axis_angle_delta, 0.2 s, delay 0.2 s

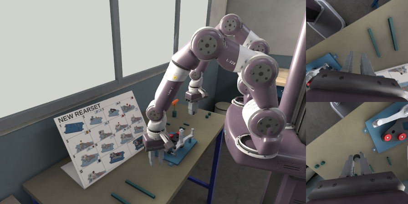R 319 -206 134, 0 -1 -100, 59 81 -1, 21. L 400 227 101, 0 0 -100, 81 59 0, 25. Base. Camera 216 825 623, 29 -87 -39, -95 -32 0

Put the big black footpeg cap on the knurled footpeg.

right position: 1.4 11.2 2.1; rotation: 0.98 0.21 0.05 0.9; gripper: 0.0
left position: 0.0 0.0 0.0
base: 0.0 0.0 0.0
